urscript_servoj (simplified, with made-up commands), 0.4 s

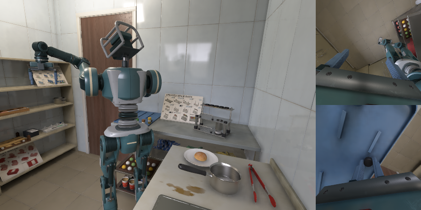R joints 68 12 -88 47 75 -73 -137, 577 -120 20, 0 0 -100, 11 99 0, 24. L joints 110 0 58 122 55 104 47, 154 472 425, 0 0 -100, 0 -100 0, 110. Torso joints 479. Base. Camera -1023 258 519, 88 -43 -22, -43 -90 3
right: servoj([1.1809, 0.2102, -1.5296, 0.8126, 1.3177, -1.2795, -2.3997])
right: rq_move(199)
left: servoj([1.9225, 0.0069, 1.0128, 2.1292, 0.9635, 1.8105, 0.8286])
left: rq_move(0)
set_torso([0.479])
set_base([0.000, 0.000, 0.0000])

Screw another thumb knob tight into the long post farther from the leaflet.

right: servoj([1.2329, 0.2441, -1.5618, 0.8852, 1.3598, -1.3069, -2.3633])
right: rq_move(255)
left: servoj([1.9235, 0.0070, 1.0118, 2.1283, 0.9624, 1.8110, 0.8285])
set_base([0.000, 0.000, -0.0004])
